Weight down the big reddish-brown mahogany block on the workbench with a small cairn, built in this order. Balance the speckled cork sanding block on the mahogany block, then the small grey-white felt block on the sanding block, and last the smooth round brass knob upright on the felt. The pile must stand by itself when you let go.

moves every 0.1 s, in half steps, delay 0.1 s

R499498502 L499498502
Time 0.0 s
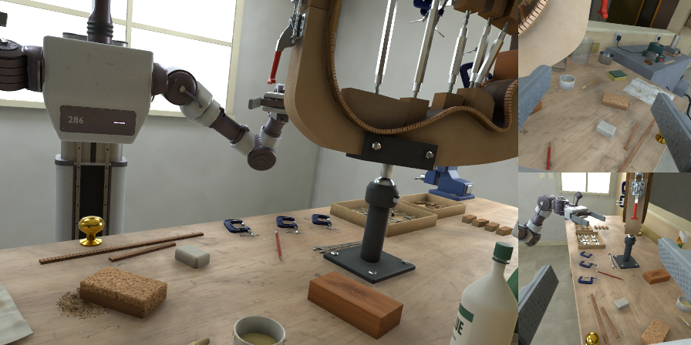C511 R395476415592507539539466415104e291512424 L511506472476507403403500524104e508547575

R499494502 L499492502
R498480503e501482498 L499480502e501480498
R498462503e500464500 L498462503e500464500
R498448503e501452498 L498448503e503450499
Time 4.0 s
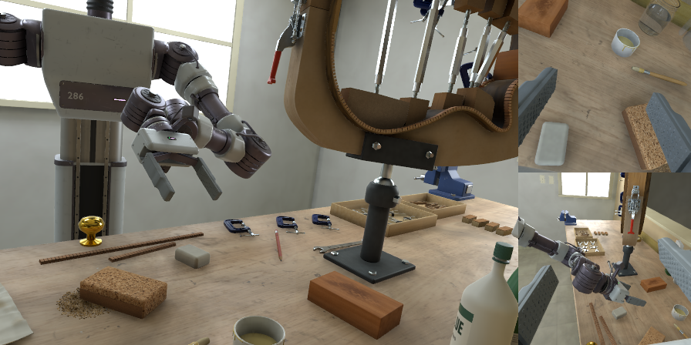C511 R394462415592507539539466414104e291497424 L479546407560553440435490425092e497538495

L447524425516462508500
L446530427515464510500
L448536431515466510500
L454542440512472508500
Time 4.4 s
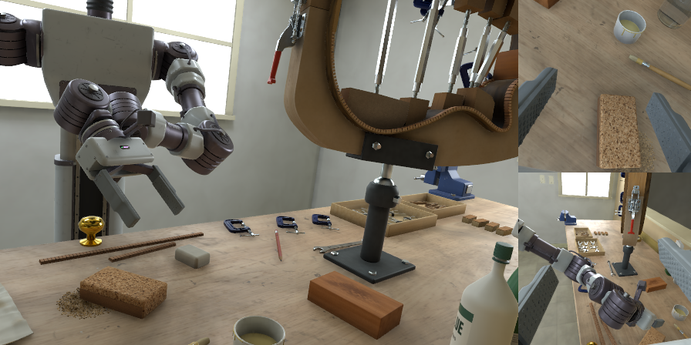C511 R394462415592507539539466414104e291497424 L468552391570562465457496410092e475533472

L464544454507480507500
L479540474504488505500
L494530491
hold
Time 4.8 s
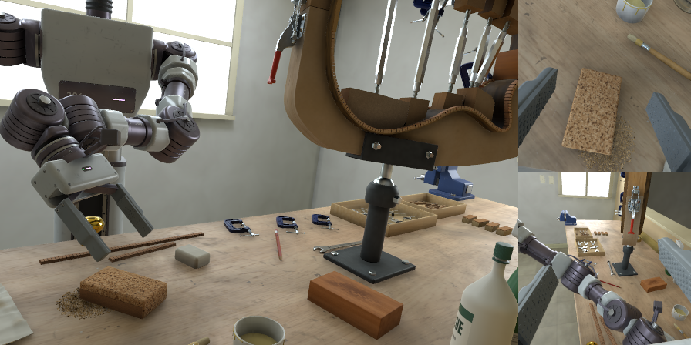C511 R394462415592507539539466414104e291497424 L461559383572566478470501405092e456527462

hold
L502500501
hold
L499500502500500500490
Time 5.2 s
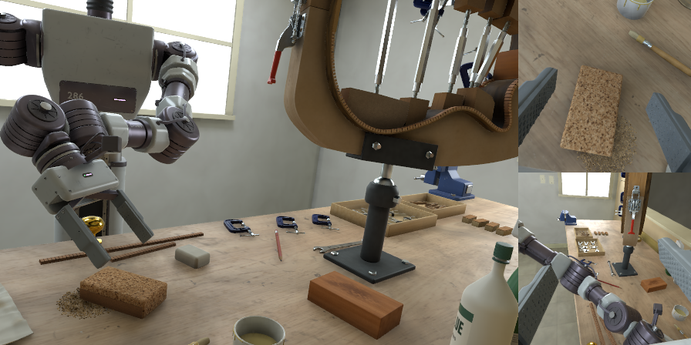C511 R394461415592507539539466414104e291497424 L461561383571567478470500405092e456527462

L501512503
L503532502
L505550503
L503556502499500502500
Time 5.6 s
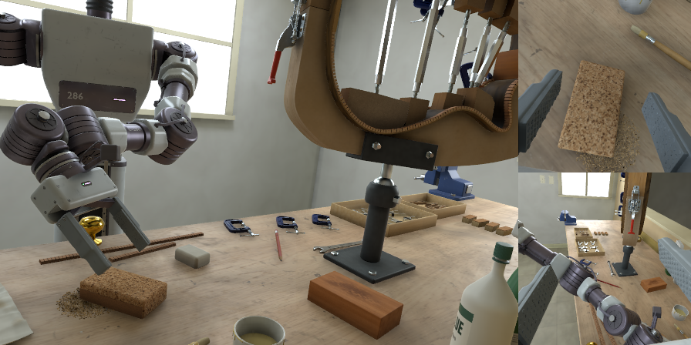C511 R394462415592507539539466414104e291497424 L461564382571567478470500405082e455528463

L502550504
L501538506499500502469
L499520504
L501510503
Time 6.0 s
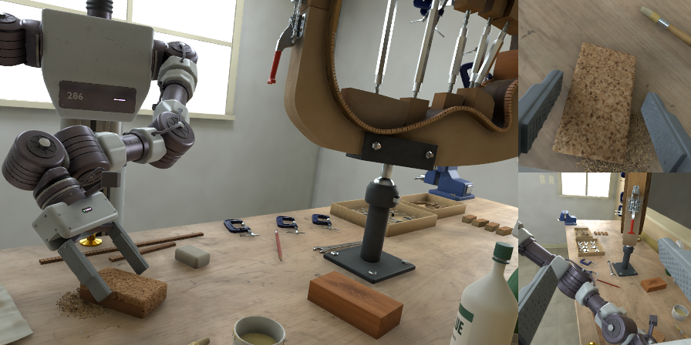C511 R394462415592507539539466414104e291497424 L462575382571567478470500405077e453530464

hold
hold
hold
hold
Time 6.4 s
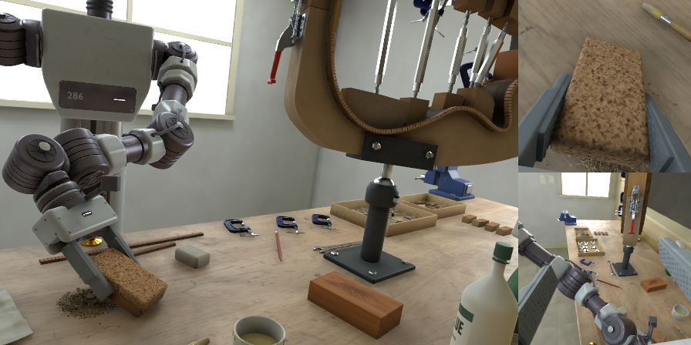C511 R394462415592507539539466414104e291497424 L462576382571567477470500405061e453531464

hold
L501498506
L503496507
hold
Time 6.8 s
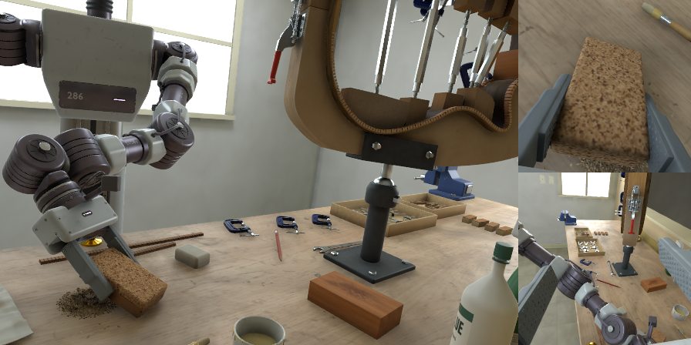C511 R394462415592507539539466414104e291497424 L462576382571567477470499405061e453531464

hold
hold
hold
L517490507
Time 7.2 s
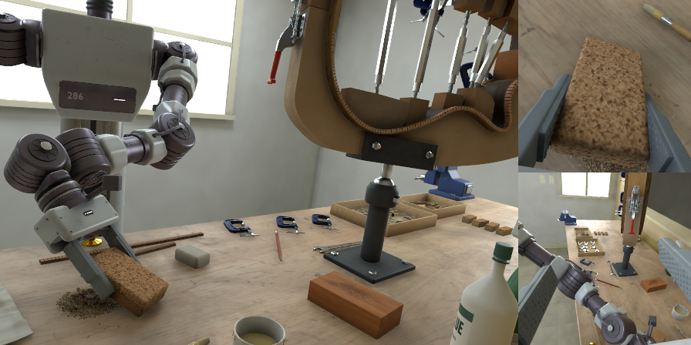C511 R394462415592507539539466414104e291497424 L462576383571567477470500405061e454531464

L537486510
L555490515
L559500516
L549506514
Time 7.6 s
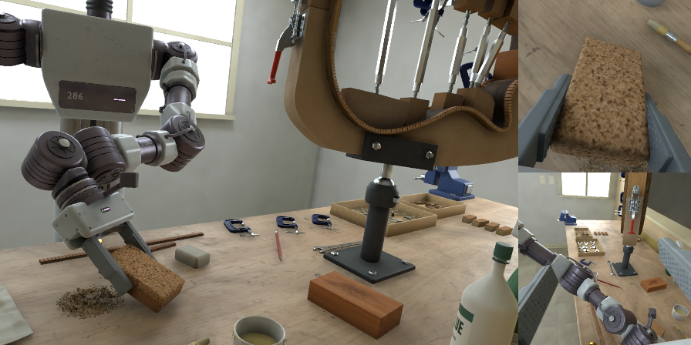C511 R394462415592507539539466414104e291497424 L469574384571567477470499405061e459532466

L533510508501500498519
L515506506
L507500504500500500500
hold
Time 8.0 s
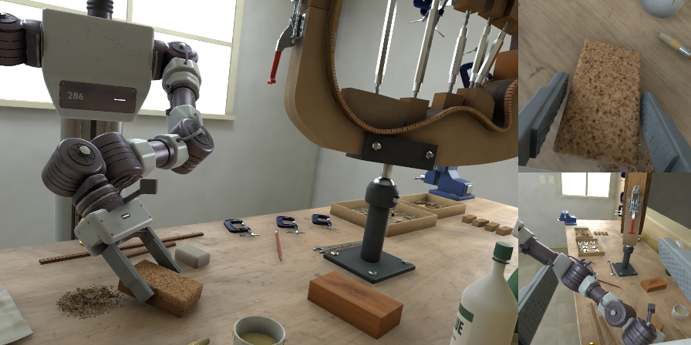C511 R394462415592507539539466414104e291497424 L475576385571567478470500405073e464533468

hold
hold
hold
hold
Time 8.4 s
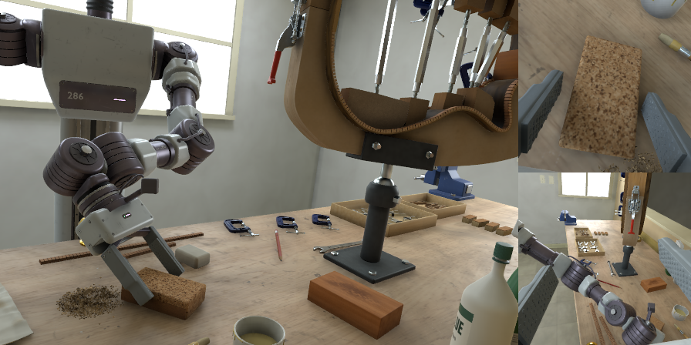C511 R394462415592507539539466414104e291497424 L475576385571567478470500405080e464533468

hold
hold
hold
hold
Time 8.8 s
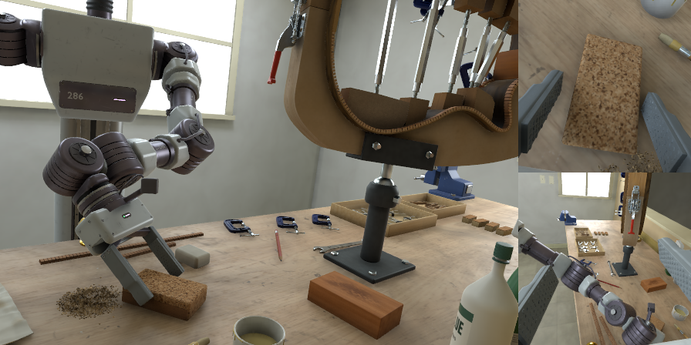C511 R394462415592507539539466414104e291497424 L475576385571567478470500405080e464533468

hold
hold
hold
hold
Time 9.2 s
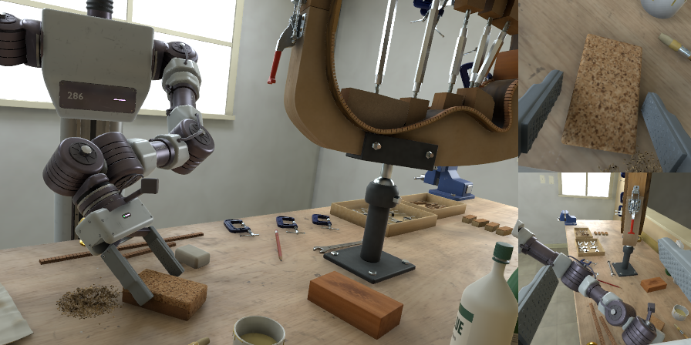C511 R394462415592507539539466414104e291497424 L475576385571567478470500405080e464533468

hold
hold
hold
hold
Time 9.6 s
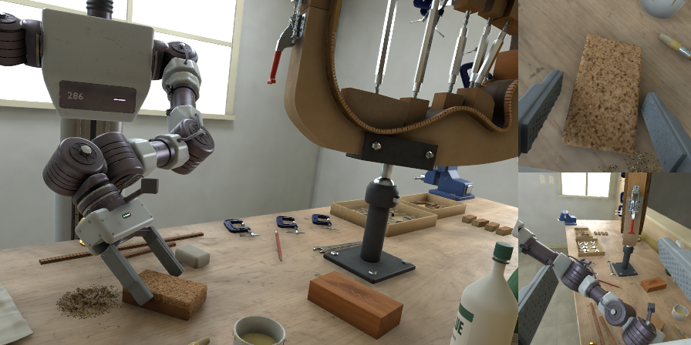C511 R394462415592507539539466414104e291497424 L475576385571567478470500405080e464533468

hold
hold
hold
hold
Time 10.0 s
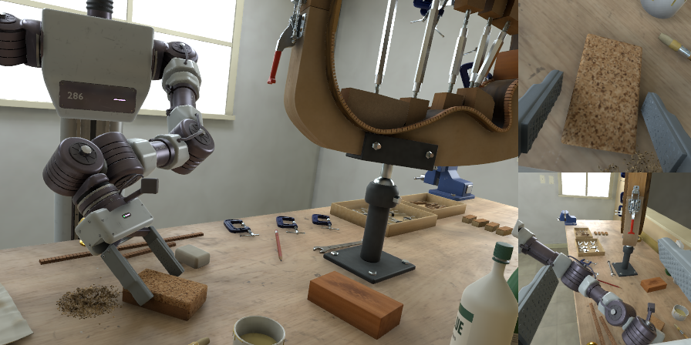C511 R394462415592507539539466414104e291497424 L475576385571567478470500405080e464533468

hold
hold
hold
hold
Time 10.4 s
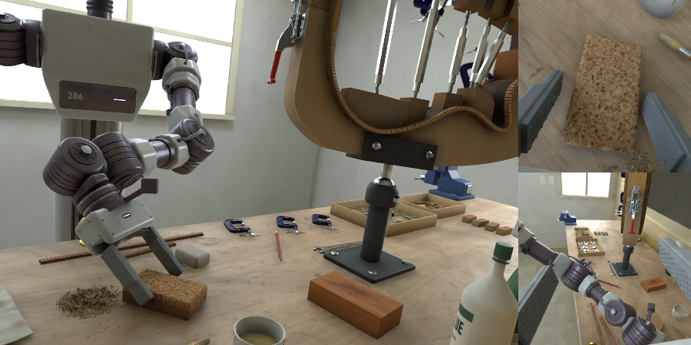C511 R394462415592507539539466414104e291497424 L475576385571567478470500405080e464533468

hold
hold
hold
hold
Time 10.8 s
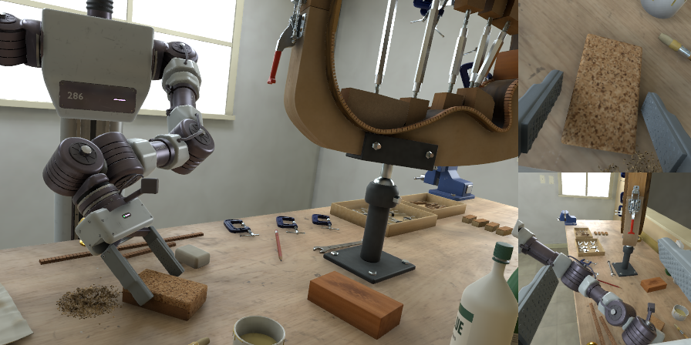C511 R394462415592507539539466414104e291497424 L475576385571567478470500405080e464533468

hold
hold
hold
hold
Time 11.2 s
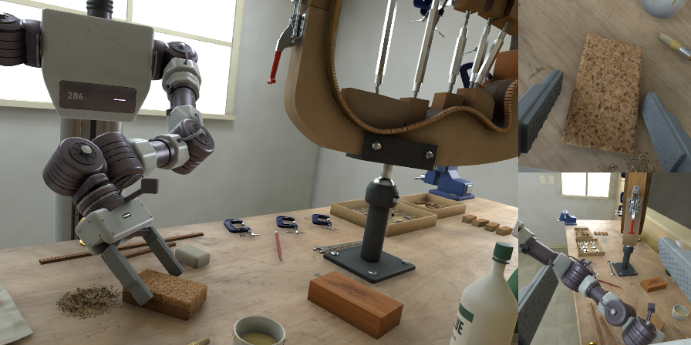C511 R394462415592507539539466414104e291497424 L475576385571567478470500405080e464533468

hold
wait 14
L507498497500498500500
L512496493500496500471
L511496495
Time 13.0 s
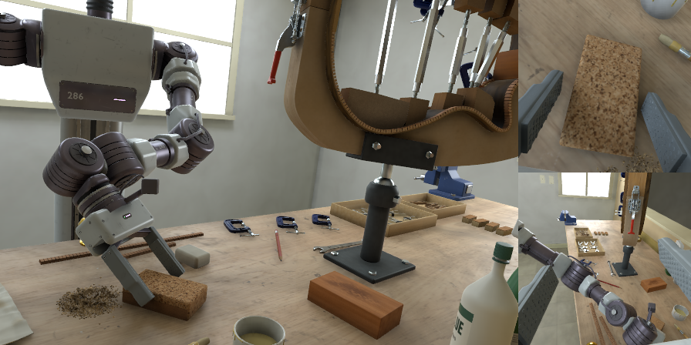C511 R394462415592507539539466414104e291497424 L476576385571567478471500404080e464533468

L504498501
hold
hold
hold
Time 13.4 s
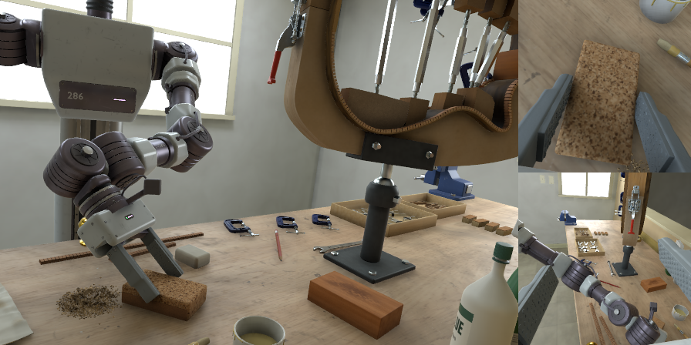C511 R394462415592507539539466414104e291497424 L477576384571567479472500404061e463532467

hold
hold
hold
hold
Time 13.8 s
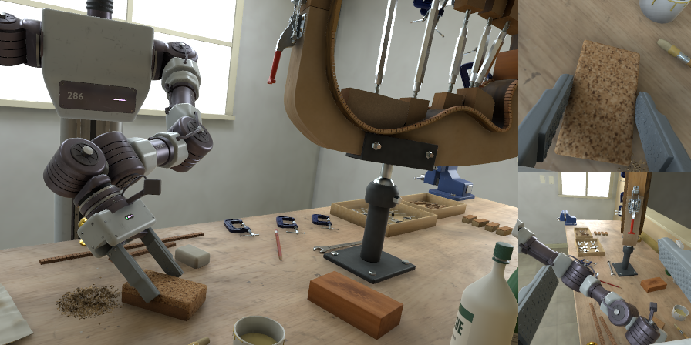C511 R394462415592507539539466414104e291497424 L477576384571567479472500404060e463532467

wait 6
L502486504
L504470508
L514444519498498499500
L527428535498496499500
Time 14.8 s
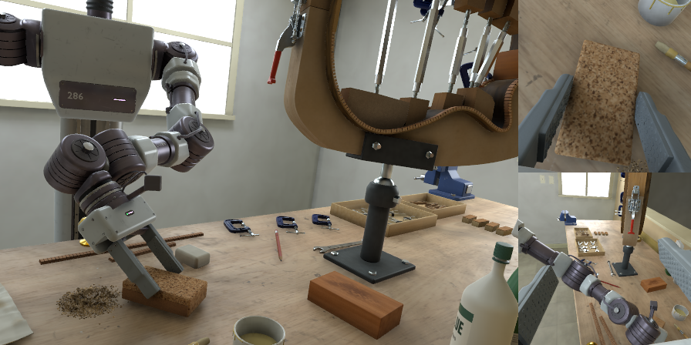C511 R394462415592507539539466414104e291497424 L477573384571567479471500404060e464532467

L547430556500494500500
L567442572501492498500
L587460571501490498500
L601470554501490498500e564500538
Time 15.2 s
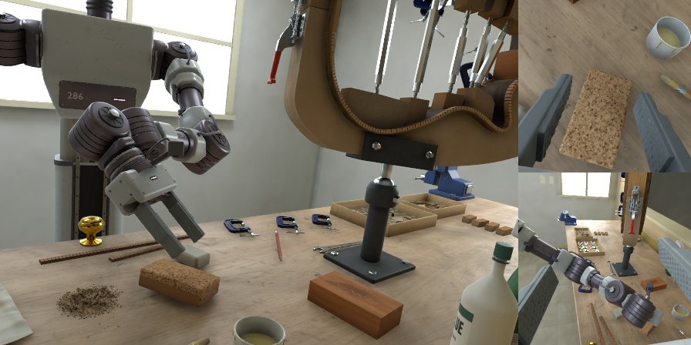C511 R394462415592507539539466414104e291497424 L483562392571567480474499404062e475534473

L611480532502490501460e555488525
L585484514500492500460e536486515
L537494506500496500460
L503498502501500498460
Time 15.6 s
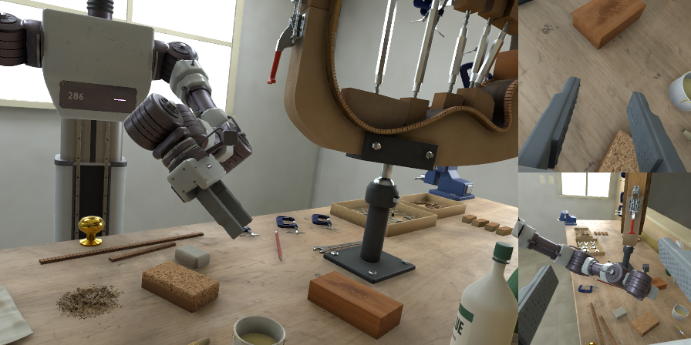C511 R395462415592507539539466414104e291497424 L505556401573567486481500402043e486533479

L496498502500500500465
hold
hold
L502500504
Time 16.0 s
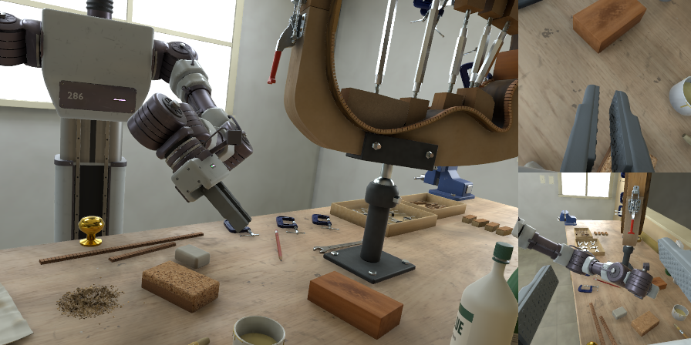C511 R394462415592507539539466414104e291497425 L505556401573567486481500402008e486533479

hold
L496494502500500500540
L488486504500502500540
L469482503500510500540
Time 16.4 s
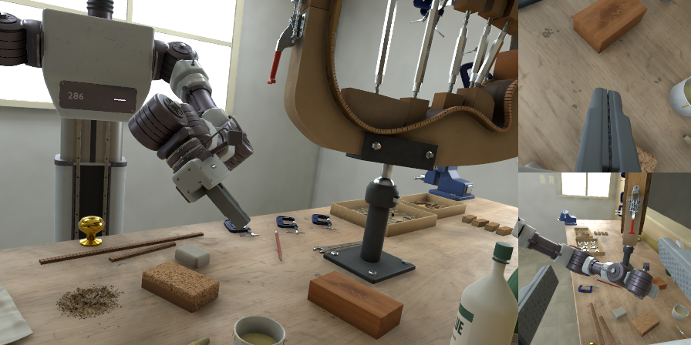C511 R394462415592507539539466414104e291497424 L505556401573567486481500402001e486533479

L442488504500520500540
L419498498500530500540
L410508487500536500540
L417520473499534502540
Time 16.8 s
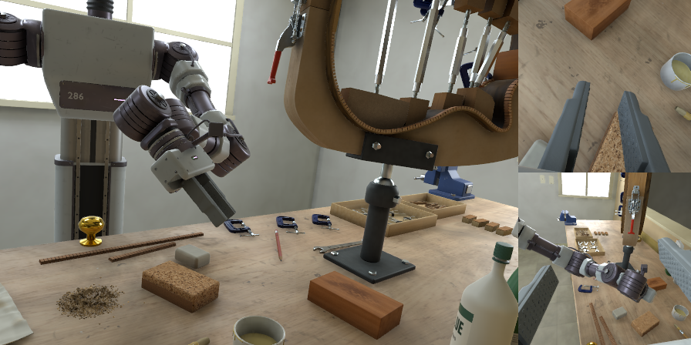C511 R394462415592507539539466414104e291497425 L494554401570567477468500405033e484536480

L433530460499530502540
L460532463500522500540
L480530477500514500500
L493520493
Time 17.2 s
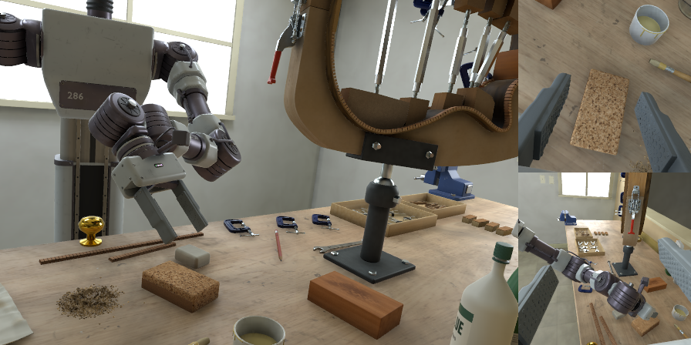C511 R394462415592507539539466414104e291497424 L481559393564567463450500414069e479538479

hold
hold
hold
hold
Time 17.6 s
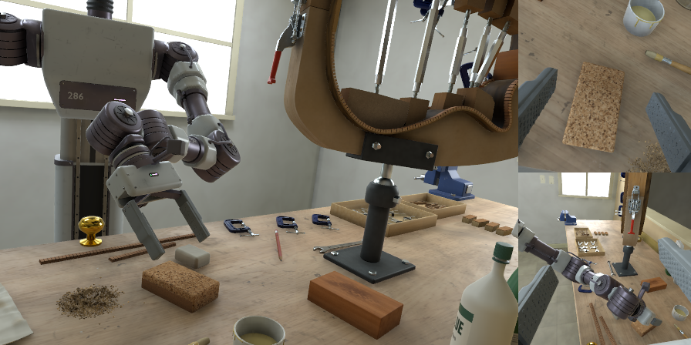C511 R394461415592507539539466415104e291497424 L480561392563567461447500415091e479539479

L503520499502500501490
L504542498
L507556497
L508556498
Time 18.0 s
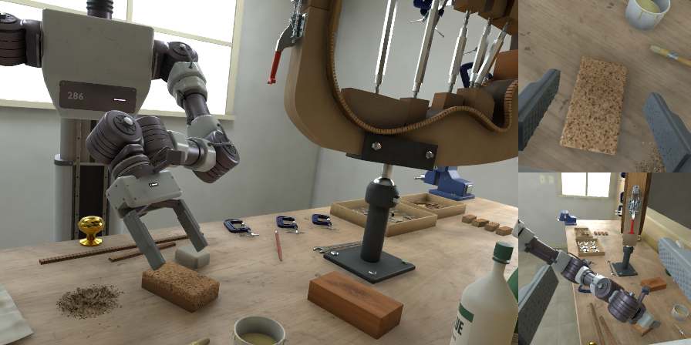C511 R394462415592507539539466414104e291497424 L480566392563568462447500415086e478539480

L507546500
L504534501499500502469
L502518501
L501508503
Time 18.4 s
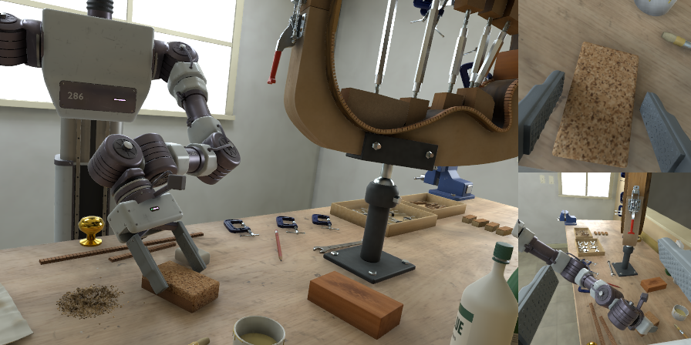C511 R394462415592507539539466414104e291497424 L481576391563568462448500415073e479540481

L501502503
hold
hold
L503488502500500500490
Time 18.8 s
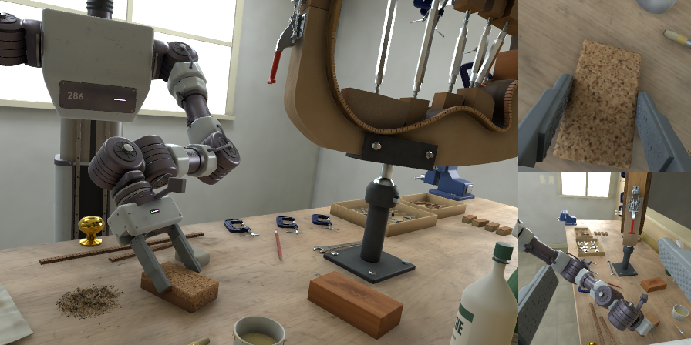C511 R394461415592507539539466414104e291497424 L481577391562568461448500415061e479541481

L508472503
L524446504500498500500
L543428507500496500500
L571426509498490499500
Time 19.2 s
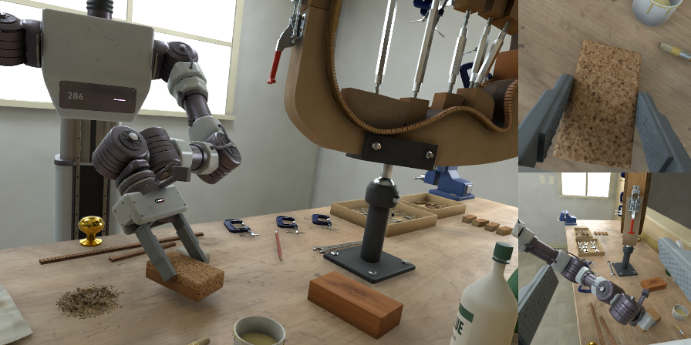C511 R394462415592507539539466414104e291497424 L484570391563568462448500415060e479540481

L592436514498484499500
L606450514500478500500
L612462513500476500500
L614472510501476498500
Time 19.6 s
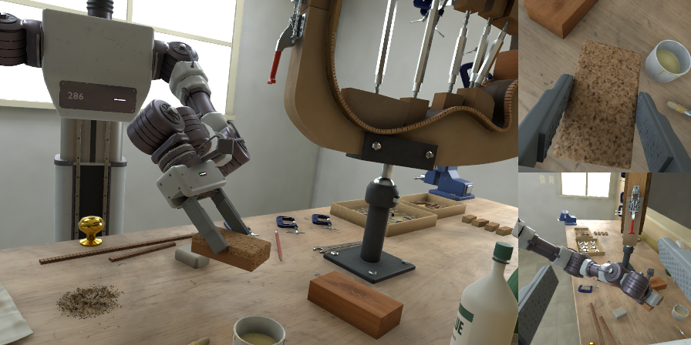C511 R394461415592507539539466414104e291497424 L500559393566568468457500410060e484536481

L616480506498476499500
L616490504498478499500
L617498502498478499500
L616506499500478500500
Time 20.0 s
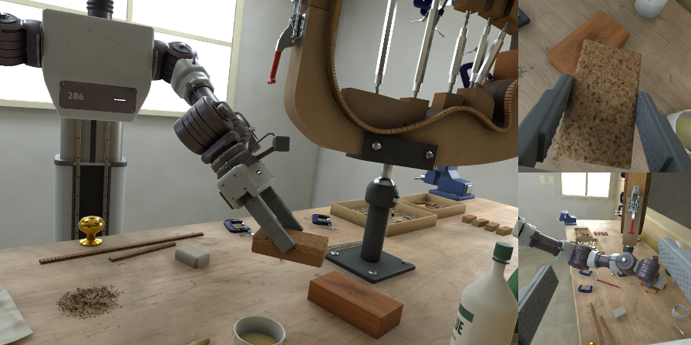C511 R394462415592507539539466414104e291497425 L526555393571568481474500403060e490529480

L609514496500478500500
L593522495498482499500e479446452
L573528496498486499500
L545526501498492499500
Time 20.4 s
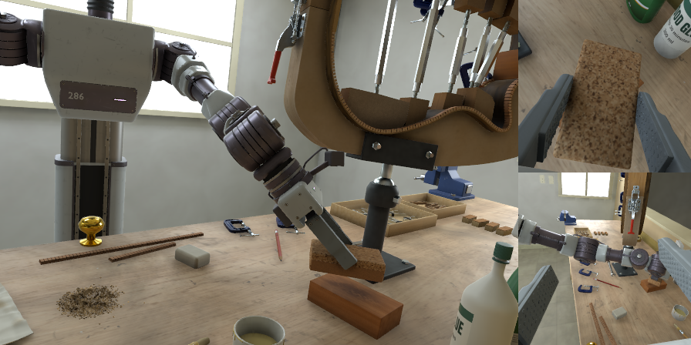C511 R394462415592507539539466414104e291497425 L547559392573568492488501401060e490518473

L521520505
L504512505
R501498506 L501504506
hold
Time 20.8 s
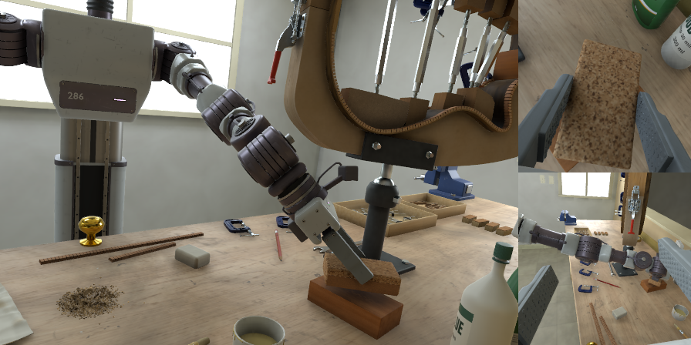C511 R394461415592507539539466414104e291497425 L551563392573568493491500400060e486514469

hold
hold
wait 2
L496498509
hold
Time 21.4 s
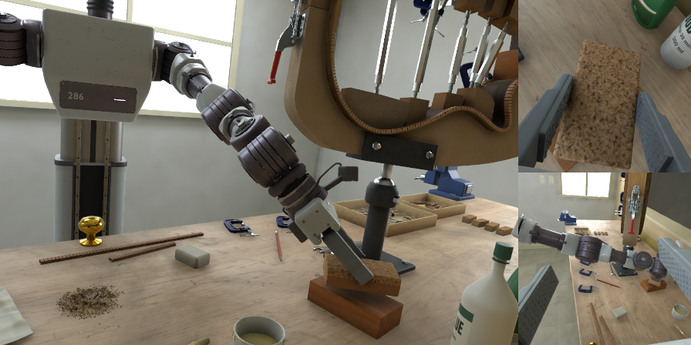C511 R394461415592507539539466414104e291497425 L551563392573568493491500400060e486514468

hold
hold
L498506506
L500516507
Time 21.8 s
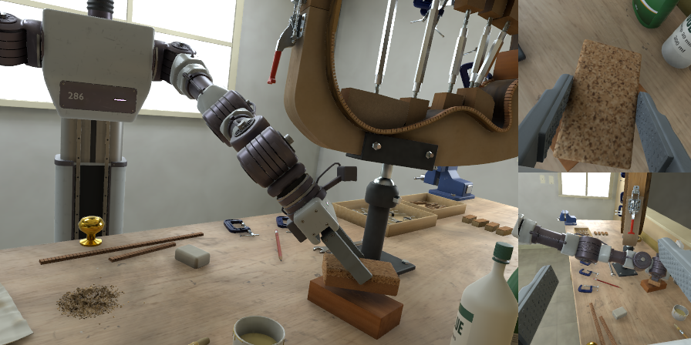C511 R394461415592507539539466414104e291497425 L551563392573568493491500400060e487515469

L500520507
L501514506
L499510504
L498504506
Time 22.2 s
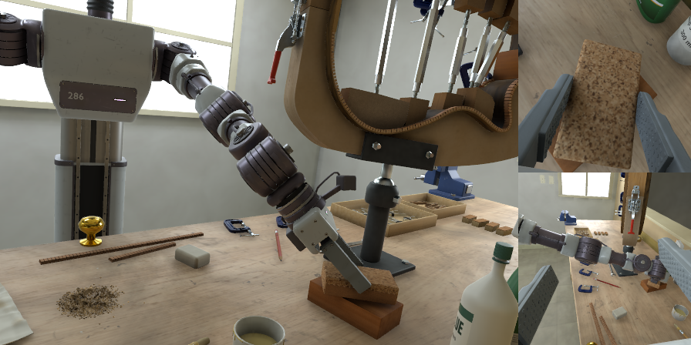C511 R394462415592507539539466414104e291497425 L551567392573568493491500400060e485515468

hold
hold
L498498506
hold
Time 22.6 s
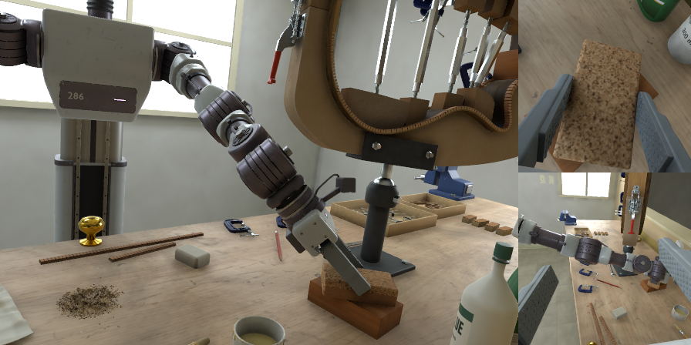C511 R394461415592507539539466414104e291497425 L551568392573568493491500400060e485515468

hold
L498498506500500500527
hold
hold
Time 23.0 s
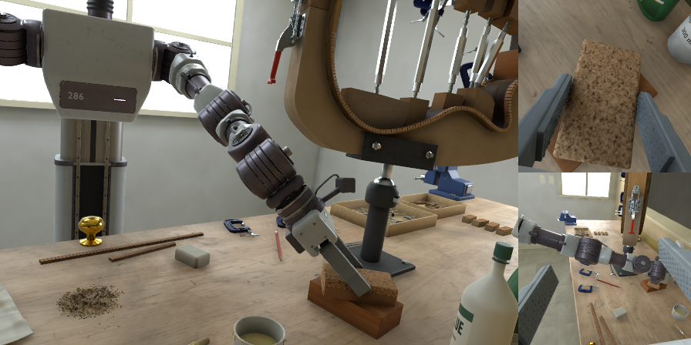C511 R394462415592507539539466414104e291497425 L551568392573568493491500400062e484515468

hold
hold
hold
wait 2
L497486508
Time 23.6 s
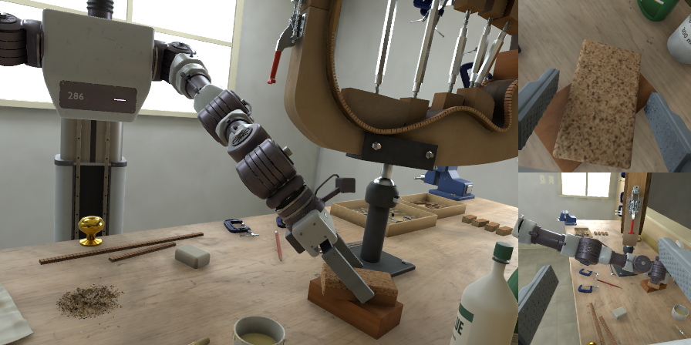C511 R394461415592507539539466414104e291497425 L551568392573568493491500400087e484515468

L493472507
L474454509
L449444511500500500482
L422446515500506500500
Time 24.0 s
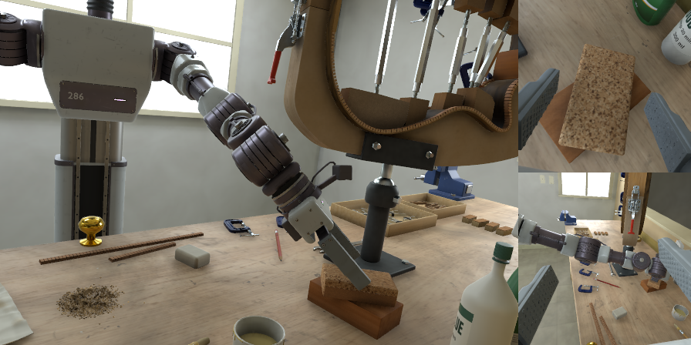C511 R394462415592507539539466414104e291497425 L548562393573568493490500400087e487516470

L402456513500512500500
L392476514500518500500
L386486512500522500500
L387496513500524500500
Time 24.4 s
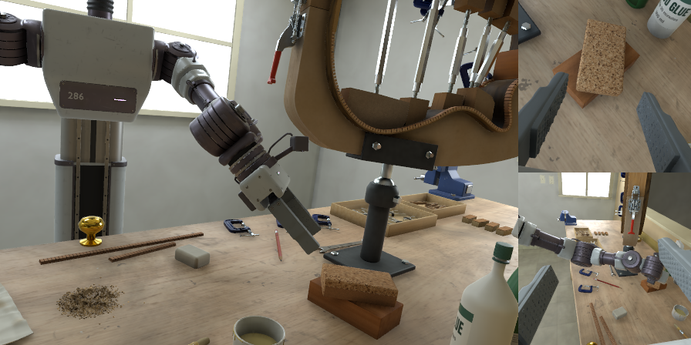C511 R394461415592507539539466414104e291497425 L528554395572567486481500402069e490525477

L386498515502524501500
L386502519502524501500
L388504526500524500500
L393508536500524500500e487538523
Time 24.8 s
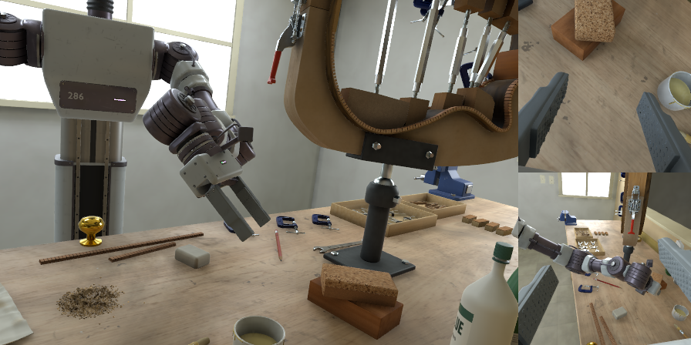C511 R394462415592507539539466414104e291497425 L506554398569567474465500406069e487534482

L399512550500524500500
L415518568502522501500
L433524581502522501500
L453528580502518501500
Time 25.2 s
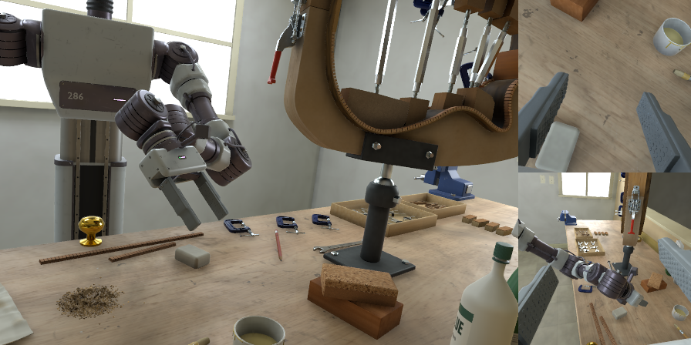C511 R394462415592507539539466414104e291497424 L487556408564567463450500413069e486543488

L465530570500514500500
L479528546500508500500
L489524527
L495514511
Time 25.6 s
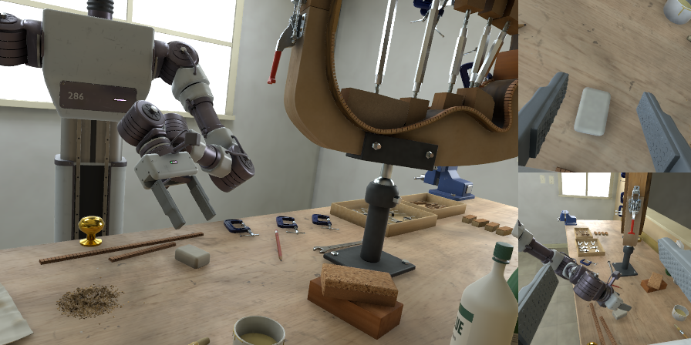C511 R394461415592507539539466415104e291497424 L481562420561567457443500418069e488549499

hold
hold
hold
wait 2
L502500501
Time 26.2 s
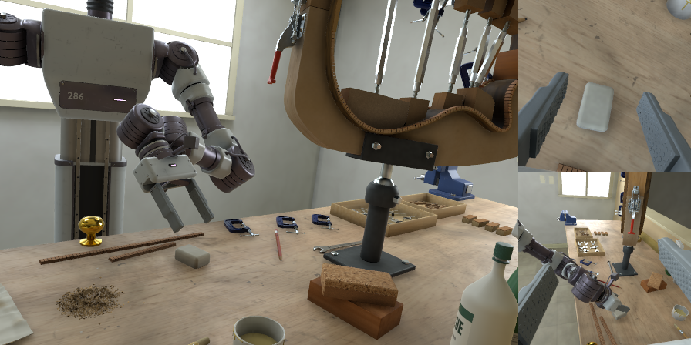C511 R394461415592507539539466414104e291497424 L480563421561567458443500418069e488550501

L503500499
hold
hold
hold
L501516503500502500490
